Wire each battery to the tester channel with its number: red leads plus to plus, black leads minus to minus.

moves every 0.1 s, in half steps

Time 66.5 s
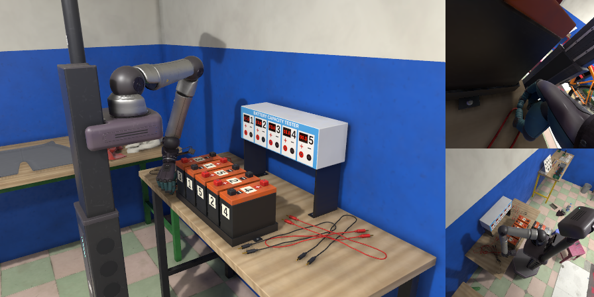C519 R441677611507600499481500402000t517535606i520548607m506544565r490540558l479540553e467543629

Rm500501498r500501499l500501499
hold
Rm500501499l500501499
Rr499501499l500501499
R499494497
R499482497r499501499
R499454497503500499500
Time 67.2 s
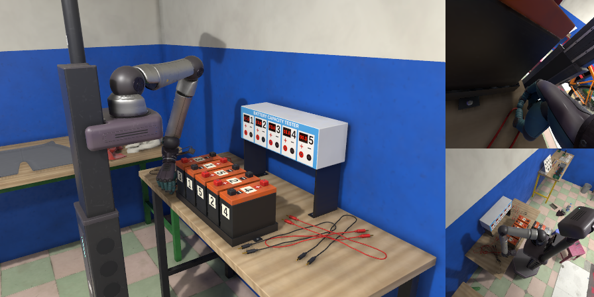C519 R441677611507600499481500402000t517535606i520548607m506545563r490542556l478542551e467543629

R499422497503500497500
R501388498507500494500r500501500
R499364497510500491500
R504348510515500489500e481340457
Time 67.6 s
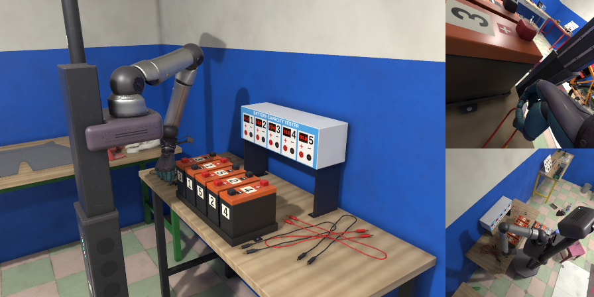C519 R441665611508600501481502402000t517535606i520548607m506545563r490543556l478542551e467528626

R512340533518502488500e474332443
R526336576521502487500
R544336627523504488500
R559334675524504489500
